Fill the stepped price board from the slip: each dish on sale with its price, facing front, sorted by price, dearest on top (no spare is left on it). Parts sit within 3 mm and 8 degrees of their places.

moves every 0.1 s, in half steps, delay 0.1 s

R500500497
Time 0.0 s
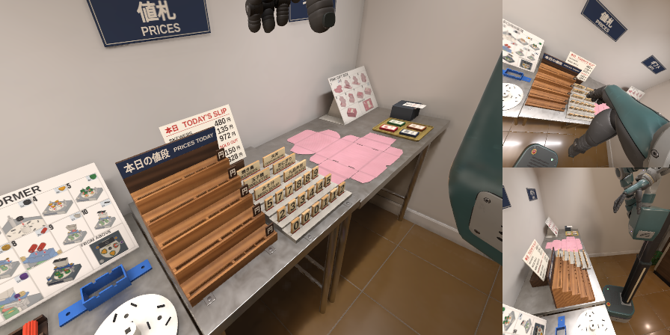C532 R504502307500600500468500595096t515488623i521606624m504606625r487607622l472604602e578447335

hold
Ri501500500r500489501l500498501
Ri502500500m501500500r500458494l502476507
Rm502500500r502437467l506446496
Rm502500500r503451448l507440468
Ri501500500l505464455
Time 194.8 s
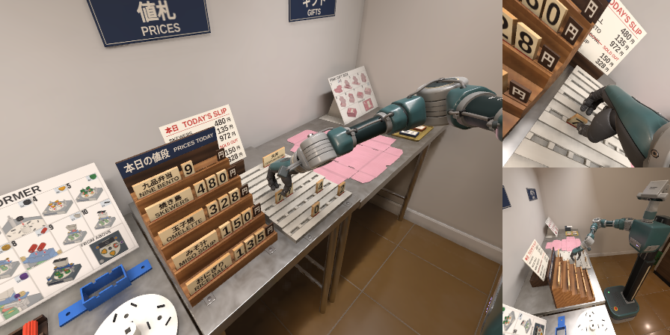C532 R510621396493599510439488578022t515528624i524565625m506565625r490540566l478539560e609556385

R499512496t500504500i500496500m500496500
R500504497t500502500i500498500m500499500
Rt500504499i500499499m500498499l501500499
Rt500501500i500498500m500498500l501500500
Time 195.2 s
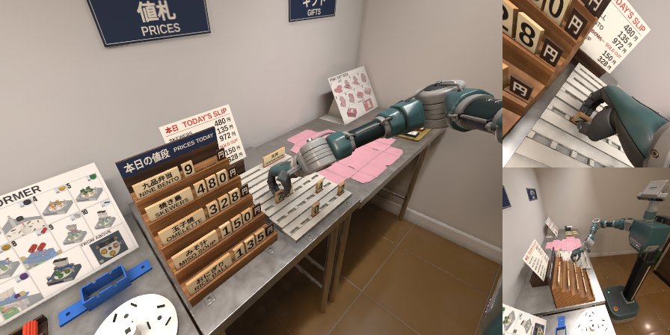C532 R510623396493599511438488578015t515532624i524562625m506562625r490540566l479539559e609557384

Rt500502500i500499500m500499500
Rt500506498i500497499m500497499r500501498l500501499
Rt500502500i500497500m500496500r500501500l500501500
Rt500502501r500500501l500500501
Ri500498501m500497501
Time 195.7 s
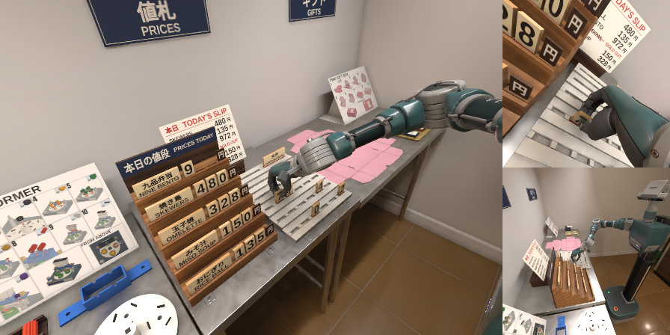C532 R510623396493599511438488578008t515535624i524559625m506558625r490541566l479539559e609557384

Rt500503501i500496501m500496501
Rt500505500i500496500m500495500
Rt500500499i500494500m500500499
Rt500506498i500497499m500497498r500500499l500500499
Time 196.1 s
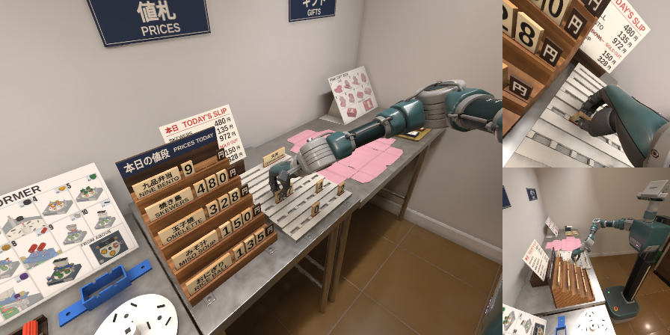C532 R510623396493599511438488578005t515535625i524556626m506556626r490540566l479539560e609557384

Rt501513496i499495498m500494497r500500497l500500498
Rt502519493i498493496m499491496l501500497
Rt502519493i498492496m499491496r500500497
R497496497r500500497l501501497
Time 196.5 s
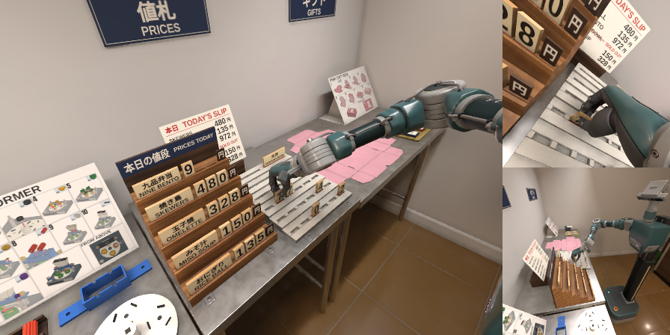C532 R510623396493599511438488578003t515538624i524555625m506556625r490540563l479539557e609557384

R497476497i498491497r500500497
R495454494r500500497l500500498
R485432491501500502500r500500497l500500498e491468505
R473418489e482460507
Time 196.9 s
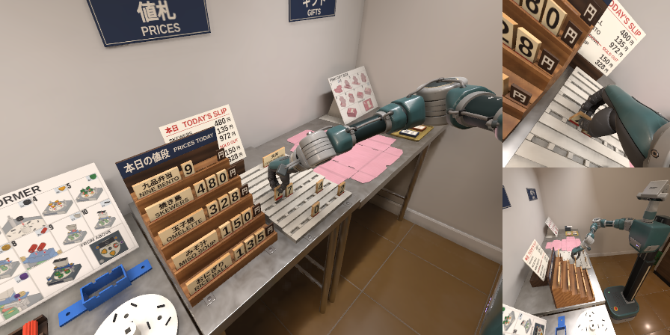C532 R509614395493599511439487578003t515537624i524555626m506555625r490540560l479540554e608553385

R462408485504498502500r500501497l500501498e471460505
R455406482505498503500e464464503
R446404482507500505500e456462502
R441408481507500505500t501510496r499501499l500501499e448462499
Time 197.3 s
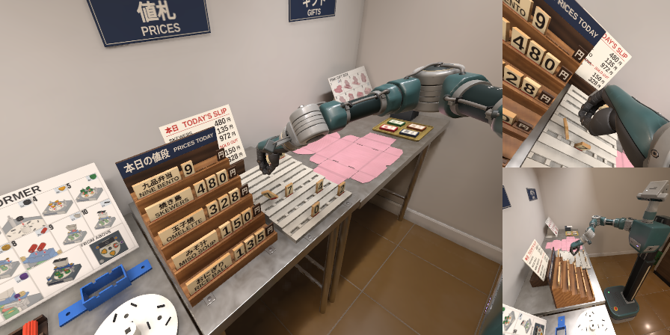C532 R499594392490599514438483577000t516545622i523552625m506551623r491541557l479541552e600545386

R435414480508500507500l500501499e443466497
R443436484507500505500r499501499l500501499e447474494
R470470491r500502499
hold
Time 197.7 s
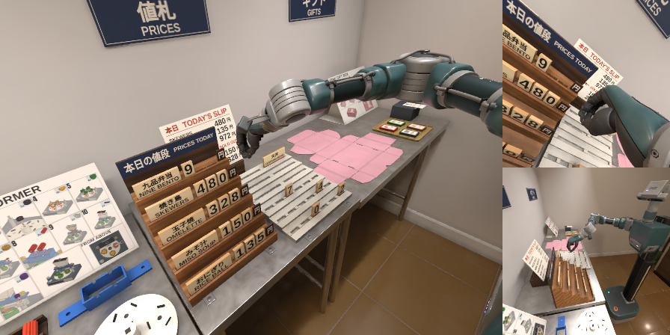C532 R488580390487598518439478576000t515545622i523552625m506551623r490543556l478542551e590539385

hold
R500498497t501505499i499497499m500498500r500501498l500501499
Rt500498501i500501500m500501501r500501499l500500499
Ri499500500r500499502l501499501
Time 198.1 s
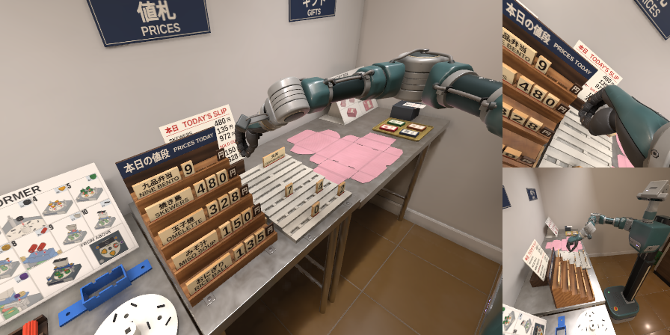C532 R488580390487598518439478576000t515544623i523553625m506552624r490544555l478543550e590539385

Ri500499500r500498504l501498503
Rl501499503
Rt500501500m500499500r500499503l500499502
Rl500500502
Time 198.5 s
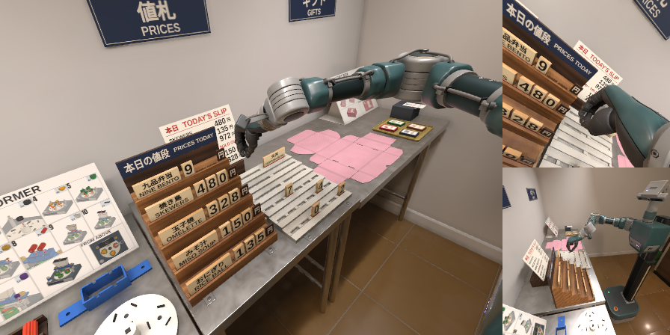C532 R488580390487598518439478576000t515542623i524553625m506552625r490542559l478541553e590539385

hold
Rl501500501
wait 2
Rt499493502i501509503m500495495
Rt499477504i499526504m499488481r500500501
Rt498458502i494541501m499488464r500499503l500500502
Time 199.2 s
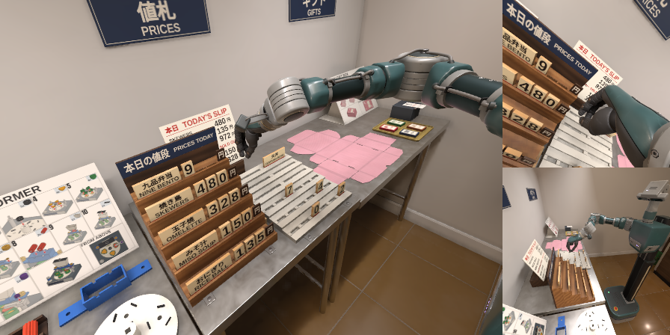C532 R488580390487598518439478576006t515534626i524564628m505545617r490541560l479540555e590539385

Rt501461499i492539496m500496462r500499505l501498503
Rt501471496i494525495m501504473r500499505l500499504
Rt501483496i496512496r500500502
Rm501503495r500500501
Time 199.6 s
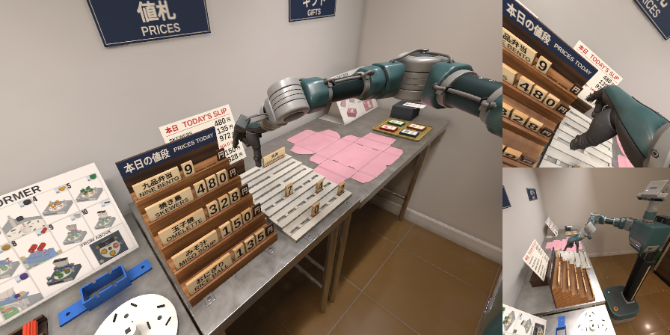C532 R488580390487598518439478576066t515492624i516603625m506543576r490540566l479539559e590539385

hold
hold
R505510496498500501500t500509502i500496501
R509524495493500503500t500515502i500491501
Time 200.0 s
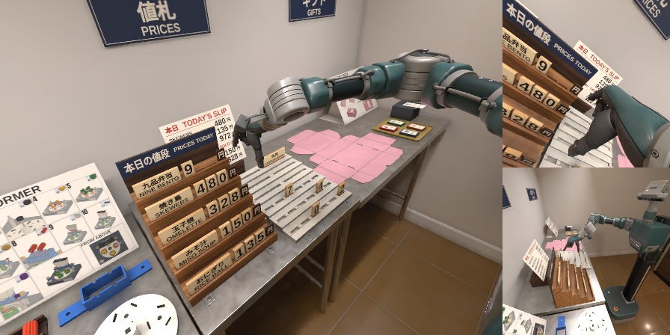C532 R488581390487598517439478576067t515490623i515601625m506544574r490540566l479539559e591539385

R512536496488498507500t500516501i500489500
R515540496483498508500t500511500
R517546496479498512500t500502499i500497498
R517552496476498514500t500501500i500504500
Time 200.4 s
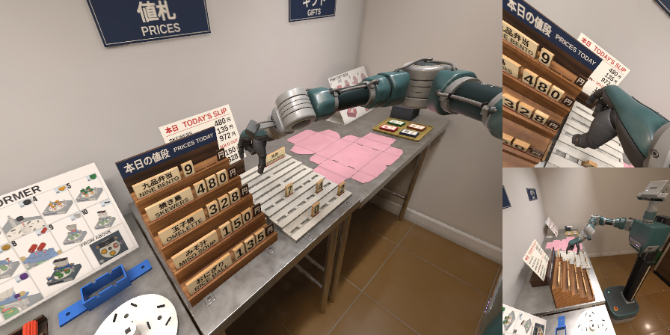C532 R491590389480598505439484578046t515506624i515589625m506544574r490540566l479539559e598546386

R519556495473496514500t500508500i500496501m500500499r500500499e547536498
R518556493473496514500t500503500i500498500m500499500r499500500e546532496
R518558493474498516500i500499499e542532494
R516560495476498514500i500499499r500500501
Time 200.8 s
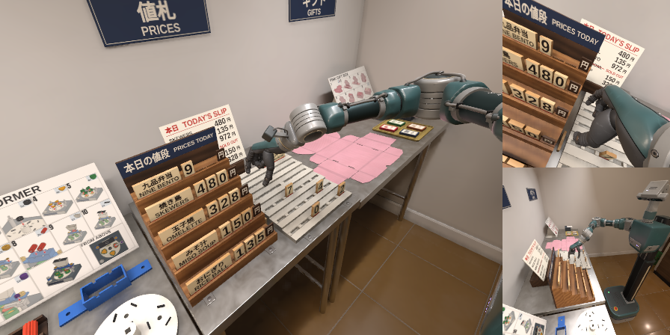C532 R495603388469594485439492579041t515509624i515588626m506543574r490540566l479539559e607554385

R515558493479498512500i500497500
R514554491480498511500t500506500i500494500m500501499r500500499
R512550493485498507500t500499500i500498500m500501500r500501500
R511546491491498505500t500498500
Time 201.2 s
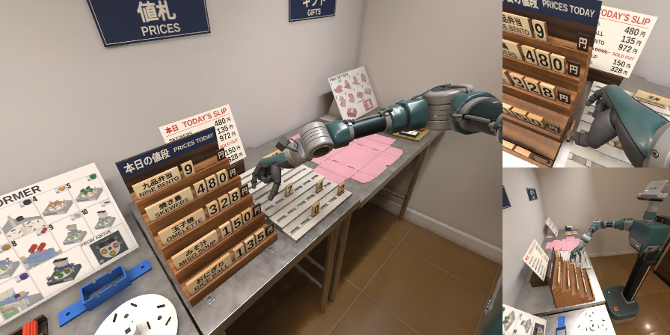C532 R498615386463588471438499578037t515511624i515584625m506544574r490540566l479539559e613560383

R508538491
R507530492
R503516495r500499500
hold
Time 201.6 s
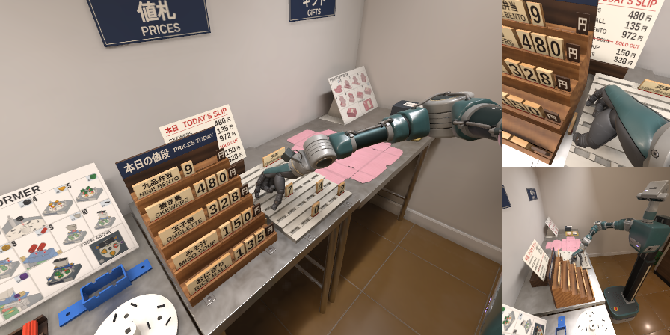C532 R499622385462587470437500578041t515508624i515585625m506544574r490541566l479539559e615564382

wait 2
R496500495502500499500
R492504493505498496500
R491506492505498493500
R491506492505498493500
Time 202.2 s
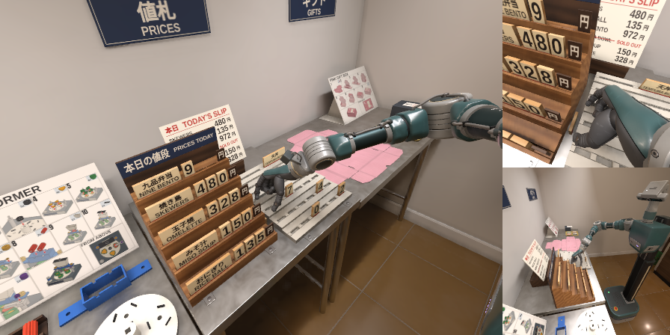C532 R498622385464589471437499577041t515508624i515585625m506544574r490540566l479539559e612564383

R491506492505496496500
R492506493505498496500
R494506492505500493500
R492508491505500493500
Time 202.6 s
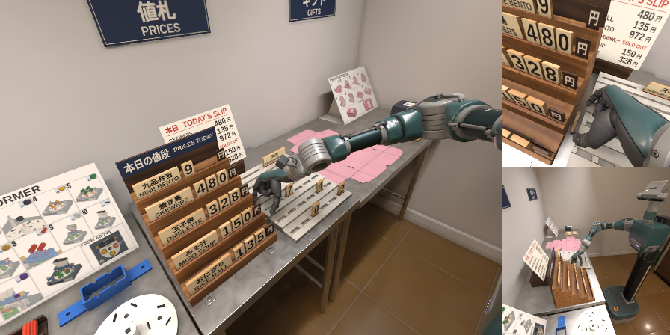C532 R496624384467591474436499576041t515508624i515585625m506544574r490540566l479539559e609565383

R494508492506500495500
R494508492506500495500
R492506491505500493500
R494508492505500493500e481494502
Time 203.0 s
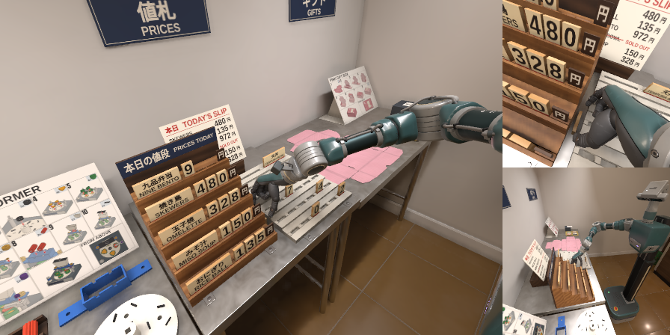C532 R495626383472593477435499576041t515508624i515585625m506544574r490540566l479539559e606565383

R495508494505500493500
R495508494505500493500
R495508494505500496500
R496510495503500497500
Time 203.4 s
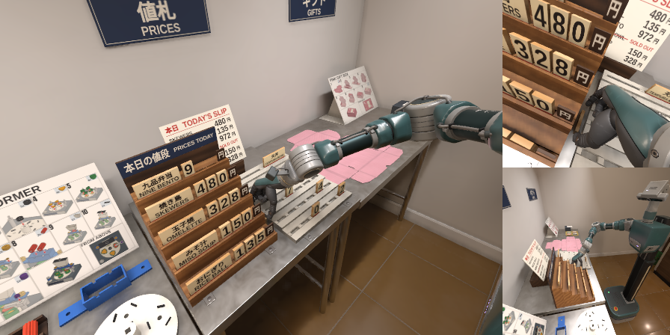C532 R494628382476595480435500576041t515508624i515585625m506544574r490540566l479539559e602565383

R499510496503500497500
R499510496503500497500
R499510496
R500512497
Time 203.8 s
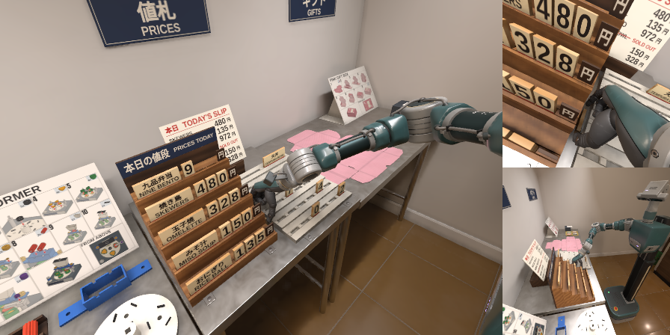C532 R494630381478596482435499576041t515508624i515585625m506544574r490540566l479539559e601566383

R500512497
R500510497
hold
hold
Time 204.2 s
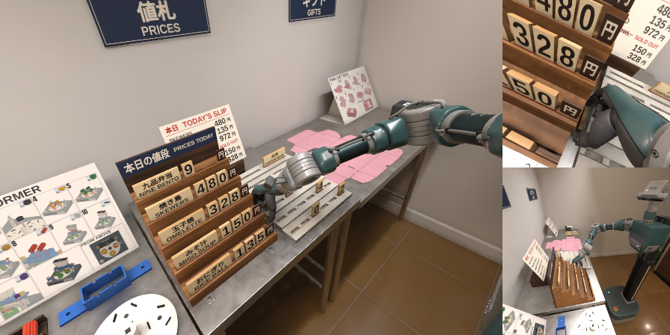C532 R494633381478596482435499576041t515508624i515585625m506544574r490540566l479539559e601567382

hold
Rt500504500i500495500
Rt500505500
Ri500495500
Rt500504500i500495500
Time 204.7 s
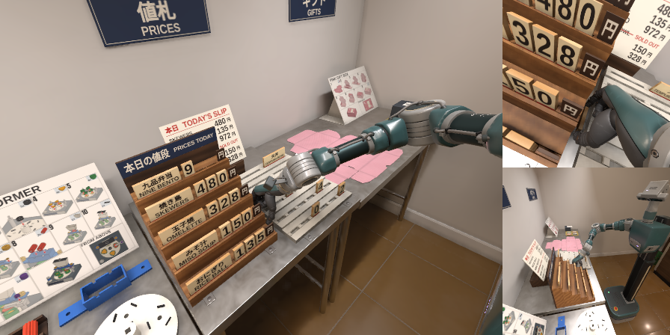C532 R494633381478596482435499576035t515512624i515580625m506544574r490540566l479539559e601567382

Rt500503500i500495500
Rt500503500i500495500
Rt500501500i500499500
Rt500505499i500495499m500500499r500501499l500500499
Rt501510499i501491499m500500497r500500497l500500497
Rt500511499i501489499l501500497
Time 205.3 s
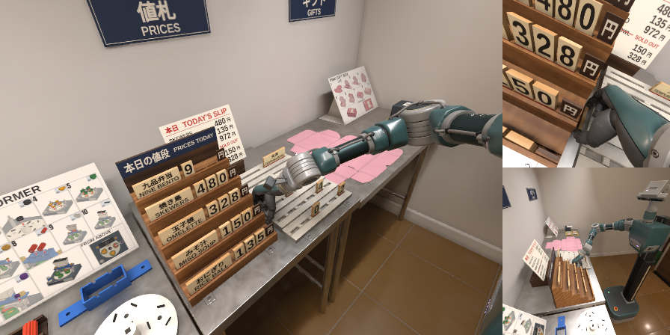C532 R494633381478596482435499576031t515514624i515576625m506544574r490540566l478539559e601567382

Rt500513499i501488498m500500497r500500497
Ri501487498m500500497r500500497l501501498
Rm500500497r500500497l501500498
Rt501513498m500500497r500500497l500500498
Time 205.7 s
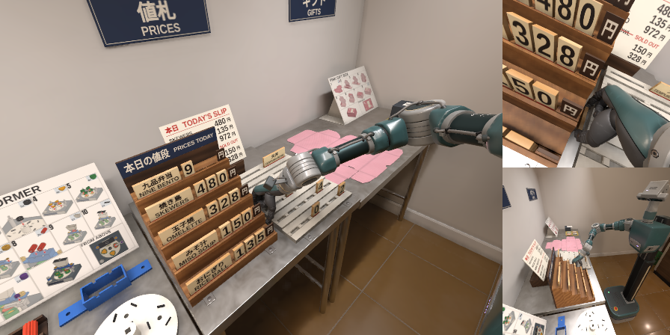C532 R494633381478596482435499576029t515515624i515575625m506544569r490540562l479540555e601567382

hold
Rm500500497r500501497l500500498
hold
R500498497m500500497l500501498
R500492497r499501498
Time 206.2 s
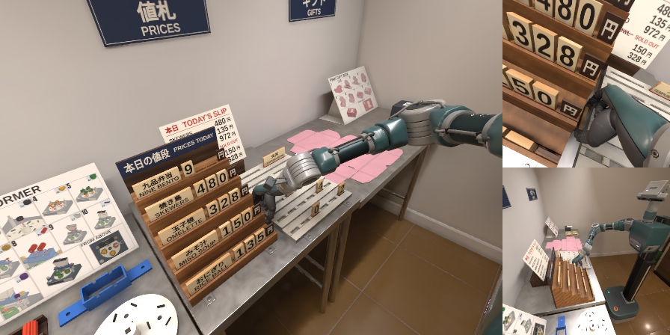C532 R494633381478596482435499576029t515515624i515575625m506544565r490541558l479540553e601567382

R499486498502498499500
R502482499m500501499r500501499l500501499
R502478499
R504472502r500502499
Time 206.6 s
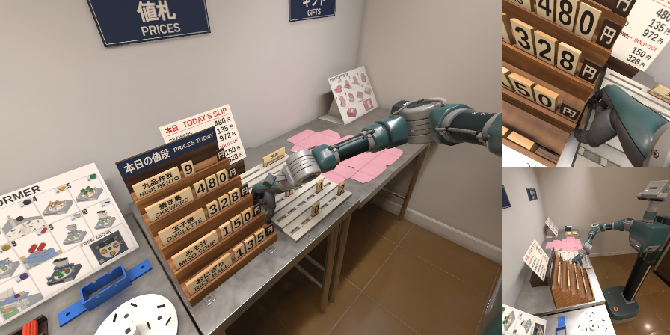C532 R494629382478596483435499576030t515515624i515575626m506545563r490542556l478541551e601565383

R505466503
R508460504
R509460505
R511462507e514476504
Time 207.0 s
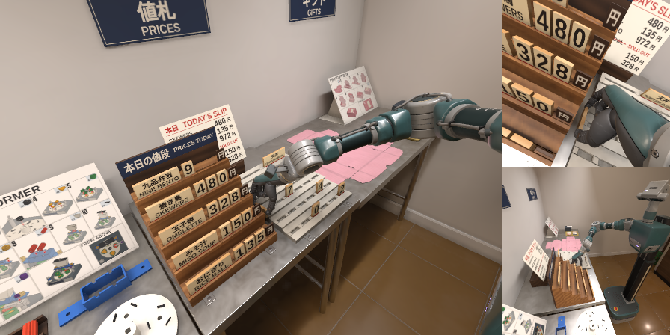C532 R495622383478596483435499576030t515515624i515575626m506545563r490543556l478542551e604562384

R508470504e508478504
R503484500
R500496497
hold
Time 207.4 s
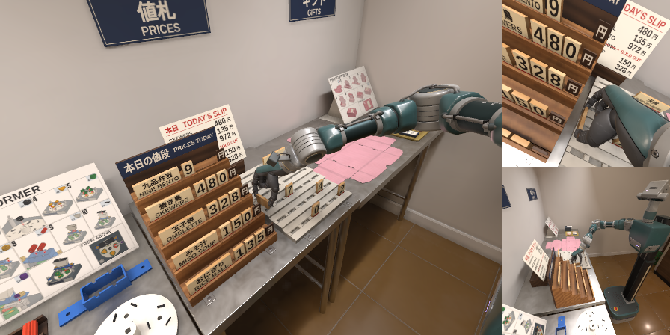C532 R497617384478596482435499576030t515515624i515575626m506545563r490543556l478542551e605559384

hold
R505496496500496500500
R511494494500492500500
R517490492500484497500
R520486489502478496500
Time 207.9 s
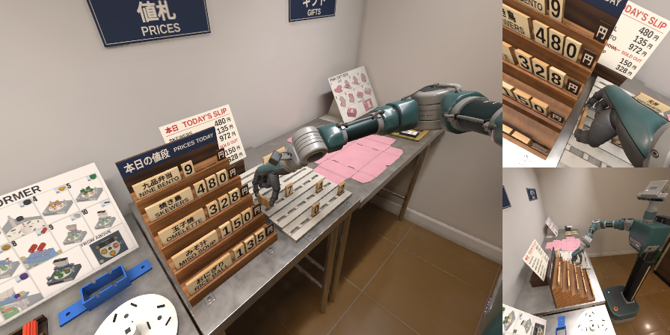C532 R498617383479596481432499573030t515515624i515575626m506545563r490543556l478542551e608557384

R523484487505474496500
R527484483505468496500
R526484481505466496500
R523488481506466498500
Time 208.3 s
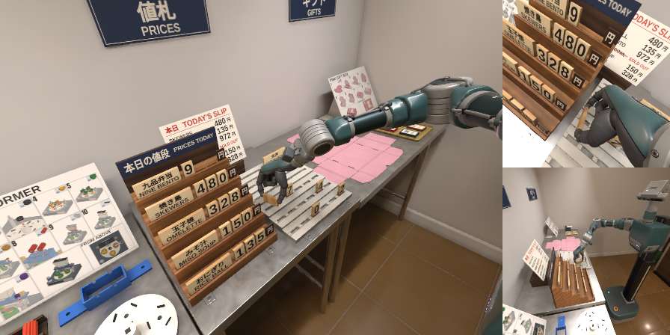C532 R504613381487597481417500556030t515515624i515575626m506545563r490543556l478542551e613553384

R518490481506466498500
R515492477506466498500e510482500
R514494476507466497500
R512494477507466497500
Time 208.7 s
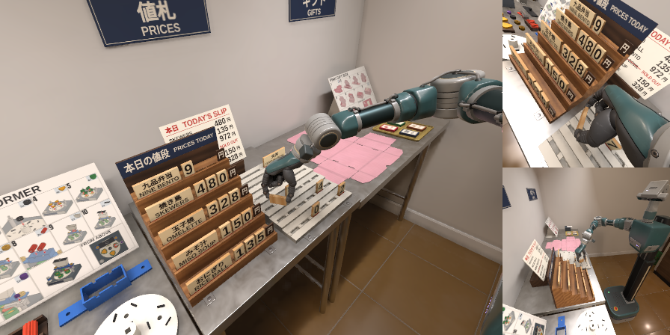C532 R508611377493598483406500534030t515515624i515575626m506545563r490543556l478542551e616550384

R512496477506464498500
R511496478506464498500
R510496477506466498500
R510494477506466501500
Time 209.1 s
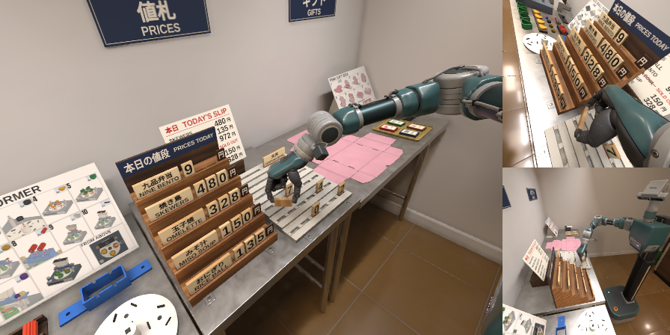C532 R511611373500599487400501508030t515515624i515575626m506545563r490543556l478542551e616549384

R508496478506466501500
R509498480506466501500
R506498479506466501500
R505498481507466502500e491496502
